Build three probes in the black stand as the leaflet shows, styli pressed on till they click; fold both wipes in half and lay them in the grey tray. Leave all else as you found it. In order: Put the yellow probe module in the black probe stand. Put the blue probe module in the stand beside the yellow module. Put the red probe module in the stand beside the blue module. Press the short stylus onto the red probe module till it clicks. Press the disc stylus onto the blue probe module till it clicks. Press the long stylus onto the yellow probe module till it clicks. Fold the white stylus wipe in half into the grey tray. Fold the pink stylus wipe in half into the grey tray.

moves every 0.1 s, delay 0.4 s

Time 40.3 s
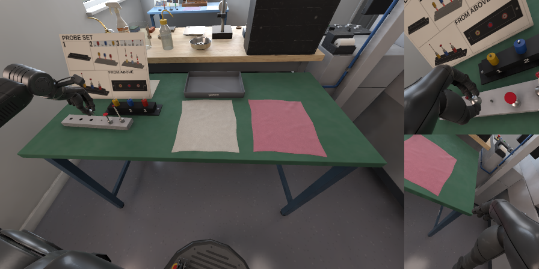C549 R618570274500600500530500595096t515488623i521606624m504606625r487607622l472604602e627552180 L380593372500600501521501402011t515467624i524441625m507441625r490460558l478459552e367554271

L551504525500489500500r500499499
L551504525500489500500t501490498i499504499m500506498r500498499
L550504524500489500500t501489497m500506497
L550504524501489500500t501488497i499505499
L547504522501489499500t500490497i499504499
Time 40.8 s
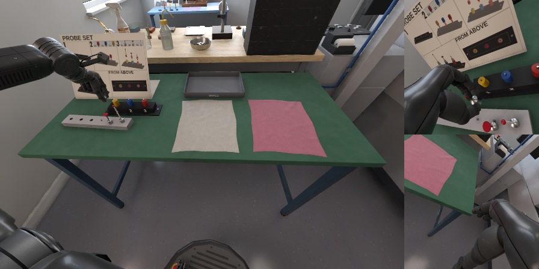C549 R618570274500600500530500595096t515488623i521606624m504606625r487607622l472604602e627552180 L401588382499600500537500407011t515467624i524441625m506442625r490458556l478458551e381524287

L538506517501491499500t501489496i499505498
L524510511500494500500t500491497i499504498
L511510505t500492498i499503499m500505498
hold
Lt500492498i500503499
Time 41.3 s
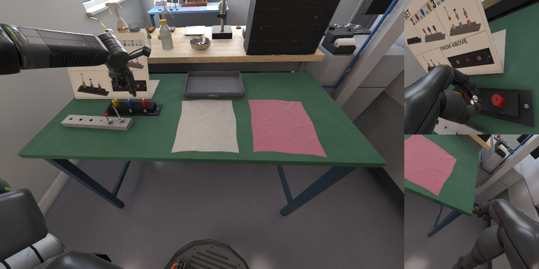C549 R618571274500600500530500595096t515488623i521606624m504606625r487607622l472604602e627552180 L425591393500600500554500416010t515467624i524441625m506442625r490457556l478458551e404517305

hold
hold
hold
hold
L498499499
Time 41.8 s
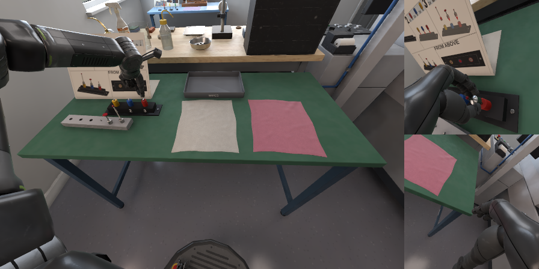C549 R618570274500600500530500595096t515488623i521606624m504606625r487607622l472604602e627552180 L428594394500600499556500417011t515467624i524441625m507442625r490457556l478458551e408518308

hold
L498499499
hold
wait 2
L499500499
L499502499
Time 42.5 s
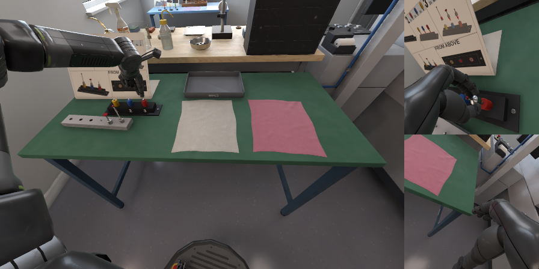C549 R618571274500600500530500595096t515488623i521606624m504606625r487607622l472604602e627552180 L427594394500600499556500417011t515467624i524441625m507442625r490457556l478458551e407518307

L499504499
L500505499
L500505500i499502500m499505498
L500504500
L499504500
L499504499
L499505499
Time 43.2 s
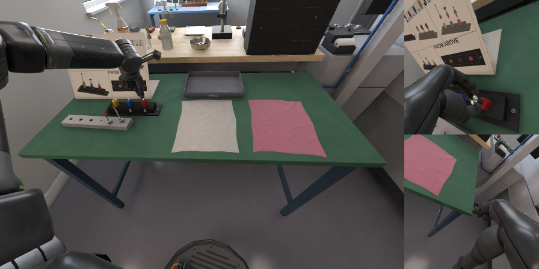C549 R618570274500600500530500595096t515488623i521606624m504606625r487607622l472604602e627552180 L427596394500600499556500417011t515467624i524441625m507442625r490457556l478458551e407519308

L500505499
hold
hold
L499501499t500491497
Lt499492498
